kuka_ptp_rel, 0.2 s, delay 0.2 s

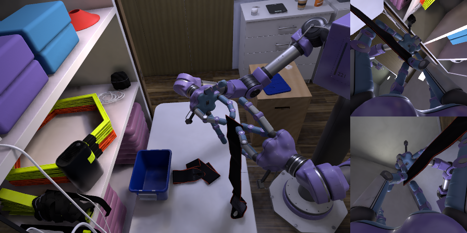R joints 47 17 73 144 -116 -110, 681 -138 535, 1 100 0, -100 1 1, 16, tips 0 -18 179, 146 0 158, 0 18 179, -146 0 157. L joints 49 -6 78 116 -112 -107, 680 -58 545, 1 -100 -9, 100 1 0, 0, tips 0 10 182, 115 0 177, 1 -8 183, -116 0 177. Camera 1078 303 1140, -30 -66 -69, -83 54 -15

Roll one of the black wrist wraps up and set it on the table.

R: PTP_REL {A1 -0.05, A2 -0.12, A3 0.11, A4 -0.15, A5 0.09, A6 0.00}
R: GRIP(15.7)
